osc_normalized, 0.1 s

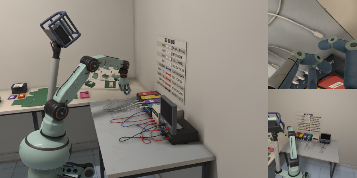R 492 323 62, 0 1 -100, 99 17 0, 32, tips 0 28 101, 19 11 133, -19 11 133. Base. Camera 125 -1567 710, 22 93 -30, 97 -24 -2

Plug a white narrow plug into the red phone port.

[0.001, 0.014, -0.038, 0.000, 0.000, 0.000, 0.56, 0.000, 0.000, 0.000, 0.000, 0.000, 0.000, 0.000, 0.000, 0.000, 0.000, 0.000, 0.000]
